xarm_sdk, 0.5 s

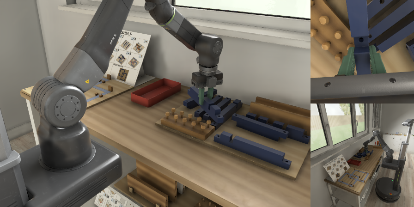R 595 -163 126, 2 1 -100, 84 -54 1, 24. Base. Camera -300 -645 609, 69 57 -44, 64 -77 0
arm.set_servo_cartesian([595.3, -163.4, 125.5, 179.4, -0.8, 57.5])
arm.set_gripper_position(183)
base.move(0.0, 0.0, 0.0)

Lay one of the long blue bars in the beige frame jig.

arm.set_servo_cartesian([588.4, -36.6, 122.4, 179.4, -1.2, 47.2])
arm.set_gripper_position(1)
base.move(-0.1, 0.0, 0.0)
